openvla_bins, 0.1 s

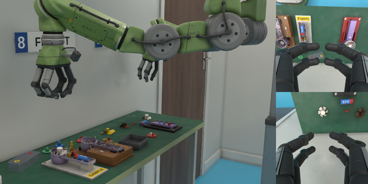R 41 -72 1691, -22 93 31, -52 15 -84, 33, tips 18 -25 147, 18 24 146, -18 24 146, -18 -24 146. L -234 17 964, -2 98 18, -52 15 -84, 9, tips 18 13 131, 18 -13 131, -18 -12 131, -18 12 131. Base. Camera 1255, 2 -98 -19

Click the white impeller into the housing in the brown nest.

128 138 130 128 128 128 67 128 128 128 128 128 128 128 128 128 128 128 128 128 138 129 128 128 128 18 128 128 128 128 128 128 128 128 128 128 128 128 128 128 128
